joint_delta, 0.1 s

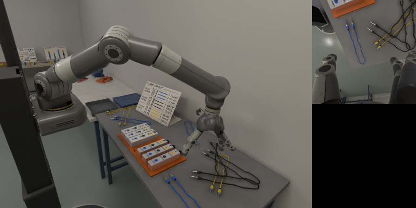R joints 62 57 29 67 -50 76 -30, 527 -497 1124, -5 1 -100, 92 -39 -5, 152, tips 0 -93 176, 30 122 159, 0 90 178, -30 122 159. Torso joints 984. Base. Camera -34 -865 1619, 56 72 -41, 80 -60 3

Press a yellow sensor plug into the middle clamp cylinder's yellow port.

R508530512483484483602500t500500500i500503497m500500500r500503497
